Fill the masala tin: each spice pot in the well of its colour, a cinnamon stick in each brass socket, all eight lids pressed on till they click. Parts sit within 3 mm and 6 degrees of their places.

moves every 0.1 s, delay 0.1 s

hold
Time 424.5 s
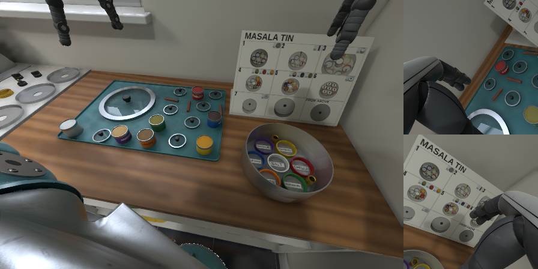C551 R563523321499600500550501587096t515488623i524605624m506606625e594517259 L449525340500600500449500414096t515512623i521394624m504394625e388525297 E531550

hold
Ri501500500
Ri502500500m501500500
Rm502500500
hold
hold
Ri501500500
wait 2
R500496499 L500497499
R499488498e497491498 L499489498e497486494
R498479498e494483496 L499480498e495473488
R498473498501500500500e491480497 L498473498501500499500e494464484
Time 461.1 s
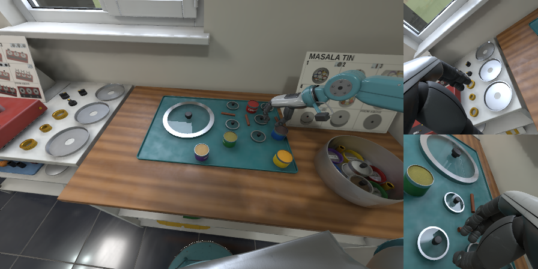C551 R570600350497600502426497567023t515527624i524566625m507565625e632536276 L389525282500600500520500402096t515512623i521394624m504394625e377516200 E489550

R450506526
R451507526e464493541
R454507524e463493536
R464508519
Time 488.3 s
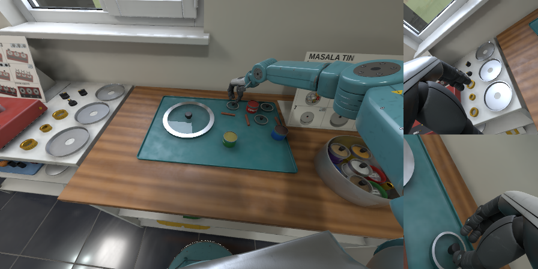C551 R545612399498600504456496590023t515528624i524566625m506566625e587543314 L389525282500600500520500402096t515512623i521394624m504394625e377516200 E489550

R501512500t500503500i500497500m500498500
R500507500t500505500i500495500m500496500
R500503500t500505500
Rt500505500i500495500m500496500
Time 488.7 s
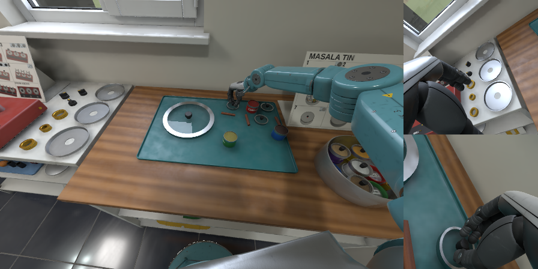C551 R545616398498600504456496590017t515531624i524563625m506563625e586545314 L389525282500600500520500402096t515512623i521394624m504394625e377516200 E489550

R500502500t500504500i500495500m500496500
Rt500504500i500495500m500496500
Ri500499500m500496500
Rt500499500m500495500
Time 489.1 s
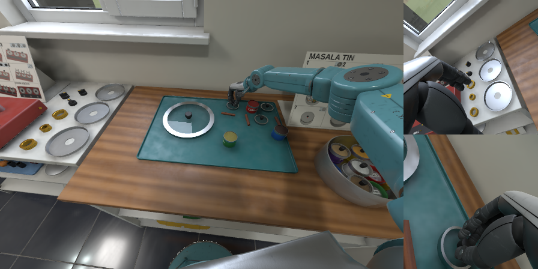C551 R545617398498600504456495590009t515535625i524558626m506558625e586545314 L389525282500600500520500402096t515512623i521394624m504394625e377516200 E489550

Rt500502499i500498499m500500499
Rt500507498i499495499m500499499
Rt501512496i499494498m500498498
Rt501511497m500496499
R499500500
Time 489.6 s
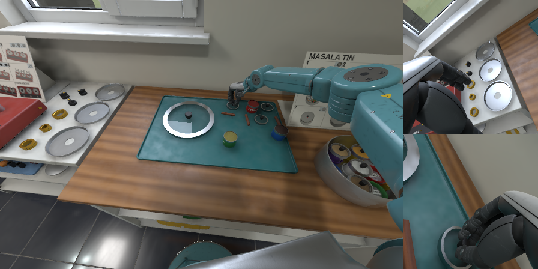C551 R545617398499600504456496590008t515535624i524558626m506558625e586545314 L389525282500600500520500402096t515512623i521394624m504394625e377516200 E489550

hold
Ri499494498m499496498
Rt501510497
hold
Rm500496498
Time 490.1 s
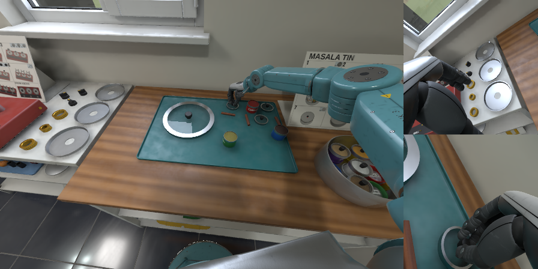C551 R545617398499600504456496590006t515536624i525557625m506557625e585545314 L389525282500600500520500402096t515512623i521394624m504394625e377516200 E489550

R500495499t501511497i498494498
R500485499
R499477495500497500500
R497475487500493500500t502511496m500495498
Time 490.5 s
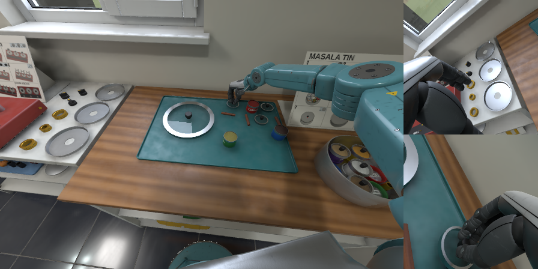C551 R545613398498600504456495590006t515536624i524557625m506558625e586544314 L389525282500600500520500402096t515512623i521394624m504394625e377516200 E489550

R495480475500489500500
R492484462500486500500t502512496i498493498e530482487
R490488454499484500500e530482485
R489491450499484500500
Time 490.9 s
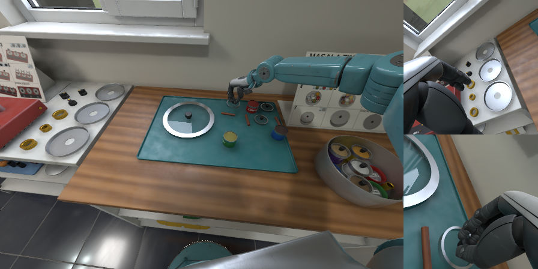C551 R542605386498600505442495581006t515537624i524558626m506558625e596537310 L389525282500600500520500402096t515512623i521394624m504394625e377516200 E489550

R489494449499484500500i499492497
R489494449499484501500
R489492449499484501500
R490490450499484500500e519494485
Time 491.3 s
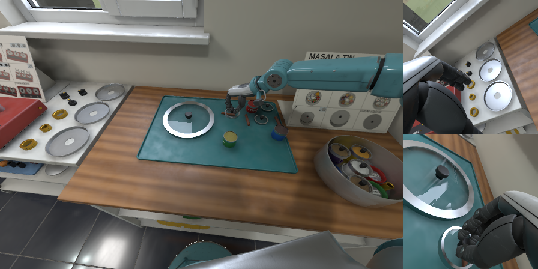C551 R538602365497600504425495566006t515536624i525557625m506557625e607533304 L389525282500600500520500402096t515512623i521394624m504394625e377516200 E489550

R491487452499484500500e516492486
R493485455499486500500
R495489462499488500500
R496495472499491500500
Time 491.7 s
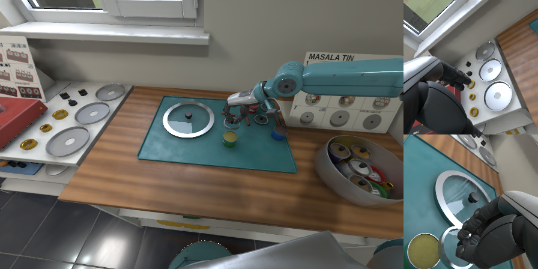C551 R534597346496600504413495549006t515536624i525557625m506557625e615530297 L389525282500600500520500402096t515512623i521394624m504394625e377516200 E489550

R498501483499494500500
R499502493
hold
hold
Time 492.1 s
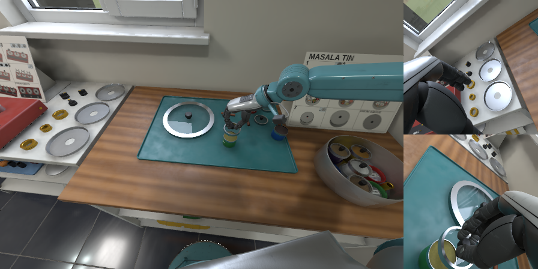C551 R533597340496600503410495542006t515536624i525557625m506557625e618531295 L389525282500600500520500402096t515512623i521394624m504394625e377516200 E489550

hold
R500510500499500501500
R501519500498500501500
R501521500
R500518500
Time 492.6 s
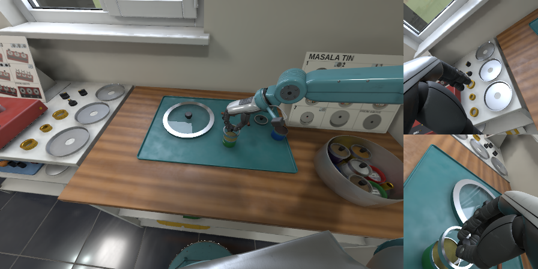C551 R534600340495600501410495543006t515536624i525557625m506557625e617533296 L389525282500600500520500402096t515512623i521394624m504394625e377516200 E489550

R500516500
R500514500
R500513500
R500512500e497501503
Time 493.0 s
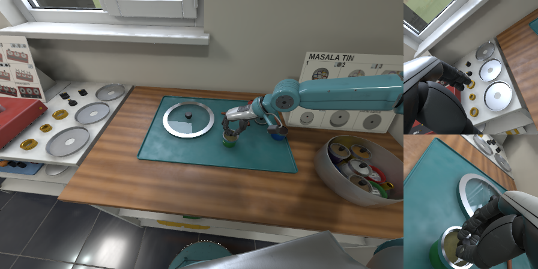C551 R534607340495600501410495543006t515536624i525557625m506557625e616535297 L389525282500600500520500402096t515512623i521394624m504394625e377516200 E489550

hold
R500508500
R501500500
R501488500
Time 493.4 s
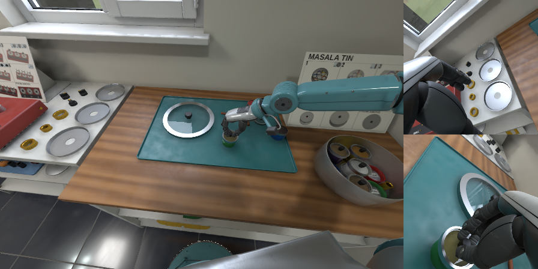C550 R533608341495600501410495543006t515536624i525556625m506557624e616535298 L389525282500600500520500402096t515512623i521394624m504394625e377516200 E489550

R500473500
R499462499
R500464500
R500472500
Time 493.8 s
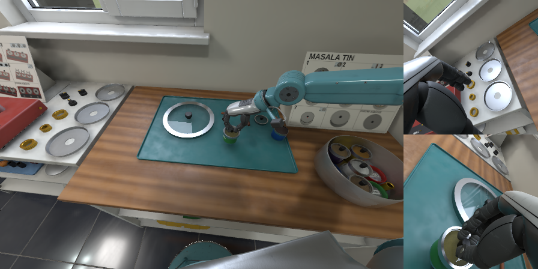C551 R534599340495600501410495543006t515536624i525556625m506557625e617532295 L389525282500600500520500402096t515512623i521394624m504394625e377516200 E489550

R500484500
hold
R500499500
hold
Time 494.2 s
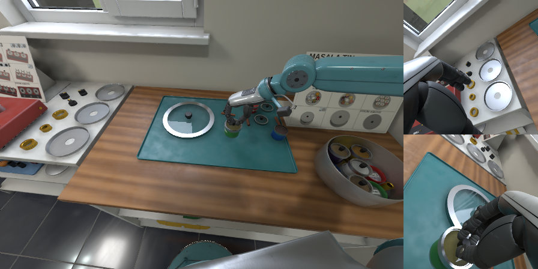C551 R534591340495600501410495542006t515536624i525556625m506557625e618530294 L389525282500600500520500402096t515512623i521394624m504394625e377516200 E489550

hold
R509492497
R521485494e515497483
R535484489e525500471
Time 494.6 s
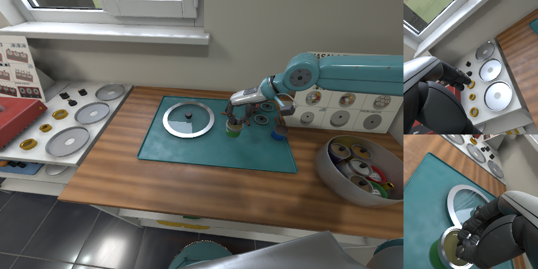C551 R536589339495600501410495543006t515536624i525556625m506557625e619530293 L389525282500600500520500402096t515512623i521394624m504394625e377516200 E489550

R545488484
R550493483
R552495482
R552497482
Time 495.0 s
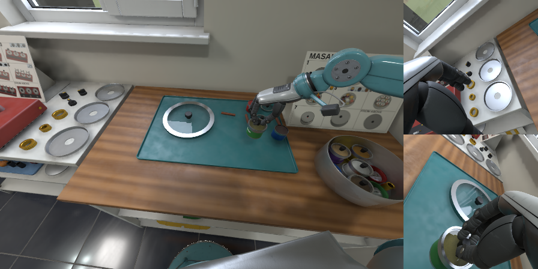C551 R554584333495600501410495543006t515536624i525556625m506557625e631532278 L389525282500600500520500402096t515512623i521394624m504394625e377516200 E489550

R552498482
R552499482
R553499481
R553499481
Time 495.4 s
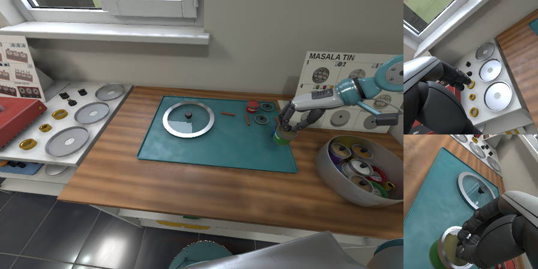C551 R576583326495600502410494542006t515536624i525556625m506557625e638540259 L389525282500600500520500402096t515512623i521394624m504394625e377516200 E489550

R552499480
R551499479e500517468
R551499478e499516469
R551499477e497515474
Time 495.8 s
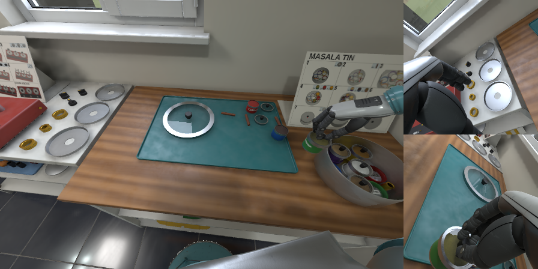C551 R597583317495600502410494542006t515536624i525556625m506557625e640548243 L389525282500600500520500402096t515512623i521394624m504394625e377516200 E489550

R551500476
R550499475
R549500473499501499500
R549500473
